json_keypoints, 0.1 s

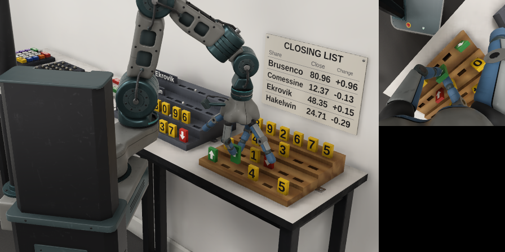R 280 -331 49, 3 4 -100, 82 -57 0, 8, tips 0 -14 158, 124 0 138, 0 12 159, -124 0 138. Base. Camera -1149 -450 764, 90 16 -41, 18 -98 1
{"arm": {"points": [275.9, -336.4, 168.4, 268.4, -323.6, 48.6, 290.9, -339.4, 48.6], "thumb": [0.0, -14.2, 157.9], "index": [123.9, 0.0, 137.8], "middle": [0.0, 12.4, 158.8], "ring": [-123.9, 0.0, 137.7]}, "base": [0.0, 0.0, 0.000]}

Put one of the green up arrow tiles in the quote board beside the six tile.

{"arm": {"points": [318.9, -306.3, 181.4, 314.5, -295.4, 61.5, 330.8, -306.9, 61.6], "thumb": [0.0, -9.5, 155.9], "index": [123.9, 0.0, 137.7], "middle": [0.0, 4.2, 155.2]}}
